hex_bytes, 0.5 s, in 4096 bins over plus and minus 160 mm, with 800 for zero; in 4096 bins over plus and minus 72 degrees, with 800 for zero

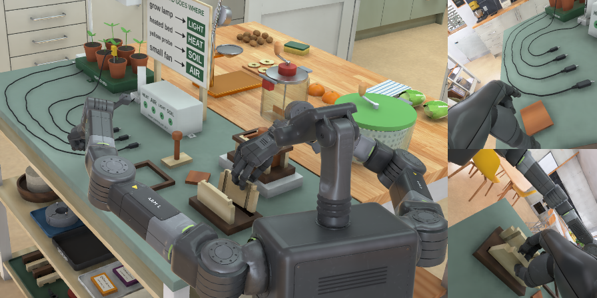R 98 865 1440, -32 95 6, -72 -20 -66, 9, tips 16 38 123, 22 62 124, 4 61 123, -10 40 66, -21 39 59. L -318 903 1634, 15 97 18, 73 1 -69, 64, tips 15 7 124, 15 -101 125, 7 -44 74, -10 -40 66, -21 -39 60. Base. Camera 947, 2 47 88, 100 -5 0

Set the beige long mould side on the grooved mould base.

8438978729047C17BBFFF8008008008008008008008008008008008008008008007FB7FE802800800800557800800800800800800800800800800800800800800800800800800
